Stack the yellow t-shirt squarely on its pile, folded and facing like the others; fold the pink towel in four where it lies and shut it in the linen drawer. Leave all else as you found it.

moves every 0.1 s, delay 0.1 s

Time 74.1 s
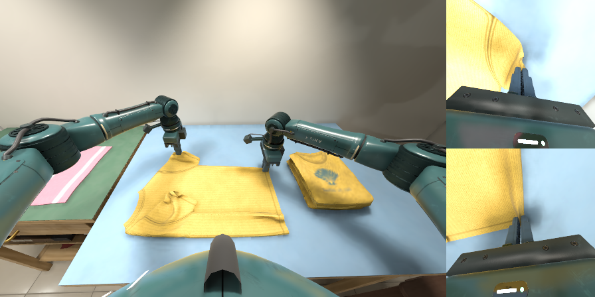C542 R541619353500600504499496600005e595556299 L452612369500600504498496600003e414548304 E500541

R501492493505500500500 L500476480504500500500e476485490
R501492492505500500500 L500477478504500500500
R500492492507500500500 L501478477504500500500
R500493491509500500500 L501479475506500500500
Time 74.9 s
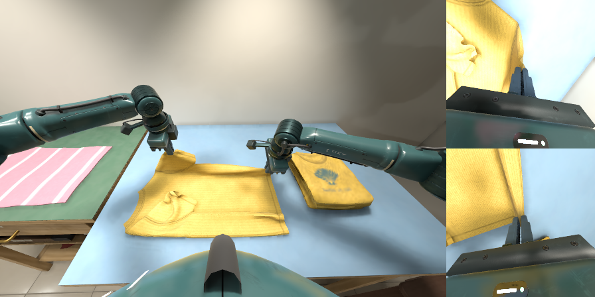C541 R541612346499596529498471596005e605553292 L452594349499598522498478597003e393539293 E500541

R500500487512500500500 L501499470508500500500
R500502486511500500500 L501507471508500500500
R501503487510500500500 L500514472507500500500
R501504488508500500500 L500515473505500500500
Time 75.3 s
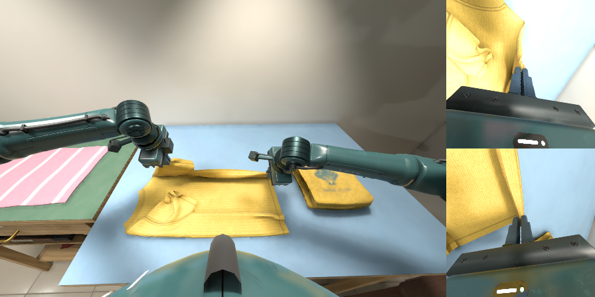C542 R541612339499589546498454589005e612555286 L453595335499593536498464593003e384541284 E500541

R500505488505500500500 L501515475503500500500e494505492
R500504488503500500500 L501515476e494503493
R500504489502500500500 L500516477501500500500
R500505490502500500500 L500516478
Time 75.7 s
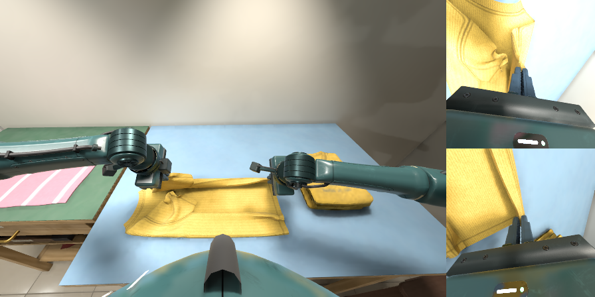C542 R541614335499586551498449586005e613557284 L453601326499592538498462592003e382542282 E500541

R500505491502500500500 L500515479501500500500
R501505491 L500515479501500501500
R501505491501500500500 L500515481
R500505492502500500500 L501515483501500500500
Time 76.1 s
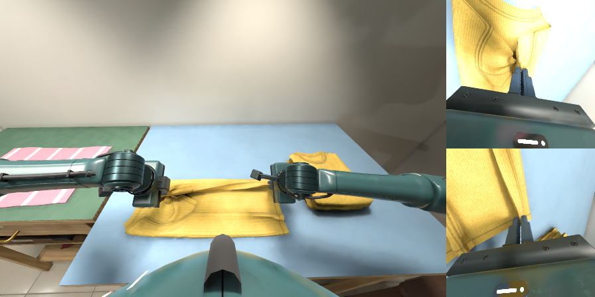C541 R542616330498585553498447585005e614559281 L453608316499592540498460592003e381547279 E500541

R500504494502500500500 L500515484
R500504494 L500514485501500500500
R500504495501500500500 L500514487501500500500
R500504495502500500500 L500513488501500500500
